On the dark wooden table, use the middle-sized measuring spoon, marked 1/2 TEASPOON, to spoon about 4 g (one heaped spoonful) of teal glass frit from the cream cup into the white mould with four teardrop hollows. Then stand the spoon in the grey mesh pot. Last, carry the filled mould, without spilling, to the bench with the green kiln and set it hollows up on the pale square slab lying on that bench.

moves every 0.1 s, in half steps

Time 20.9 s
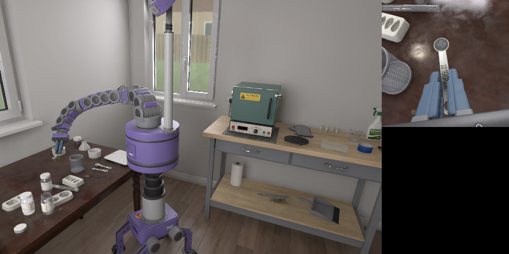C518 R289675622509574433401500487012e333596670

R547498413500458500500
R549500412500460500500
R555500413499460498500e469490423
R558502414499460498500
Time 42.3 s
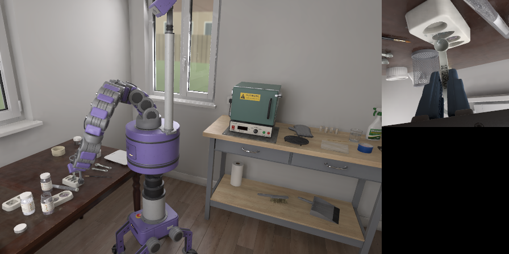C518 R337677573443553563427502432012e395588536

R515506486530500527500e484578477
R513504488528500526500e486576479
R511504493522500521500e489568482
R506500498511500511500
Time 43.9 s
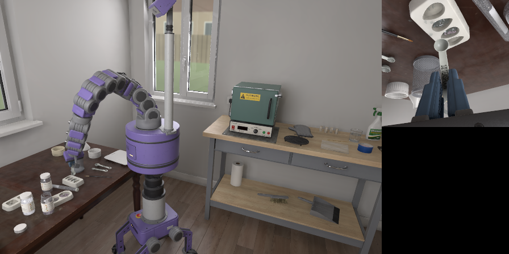C518 R333670578460580545427502432012e380565542

hold
hold
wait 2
R501498504
R500498506
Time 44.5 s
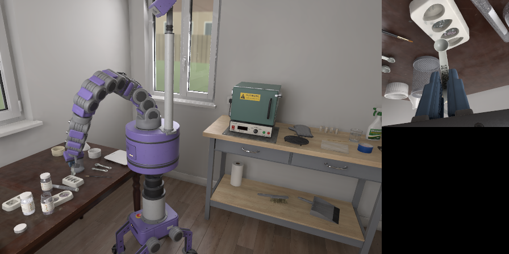C518 R333670578460580545427502432012e380565542

hold
hold
R498490509496504499500
R494482518493510496500
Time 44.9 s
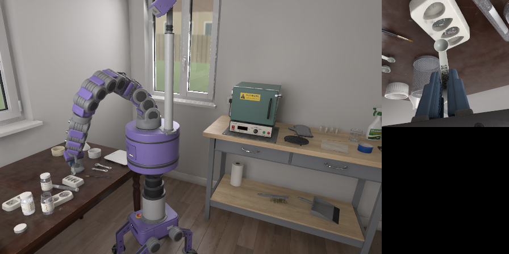C518 R332670579461581544426501433012e379564543

R487470537487518491500
R483458552482524488500
R479450568476532486500
R479452578473538482500
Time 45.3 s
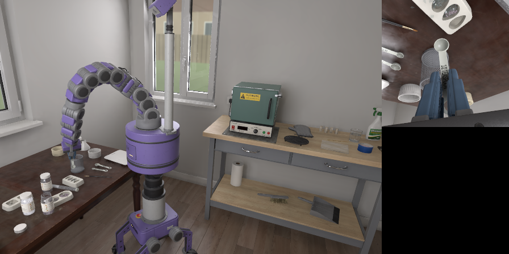C518 R329662589476589538415500447012e364549561

R479462582469542484500e413434668
R480470582467542486500e431452676
R483478583468542490500e449470681
R486486580467542492500
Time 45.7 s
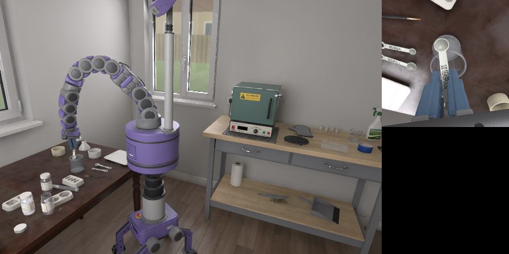C518 R324655607495598520403500477012e348538601

R490496571470536496500
R493504560474532497500
R499506542481524499500
R500502525487514499500
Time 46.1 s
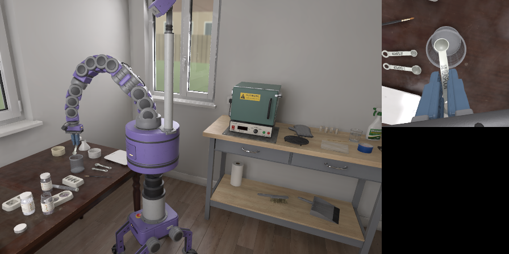C518 R322656621501600500400501501012e347539631

R503498510
R502498501500502500500
hold
hold
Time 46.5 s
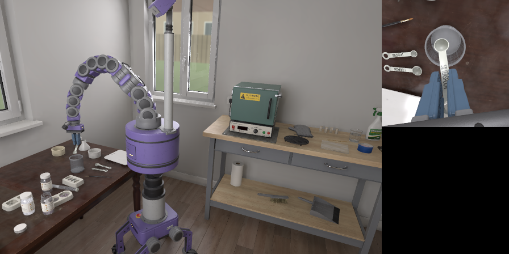C518 R322656622501600498400501504012e347540634

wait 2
R501496498
hold
R503496497
hold
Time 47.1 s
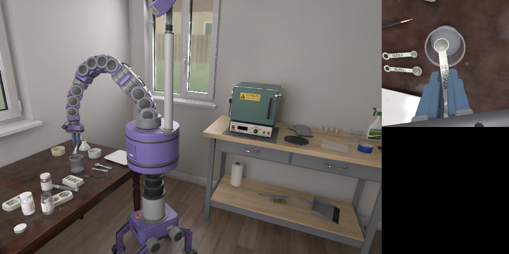C518 R322656622501600498400501504012e347540634

hold
hold
R501500498508500500500
R501502496518500499500
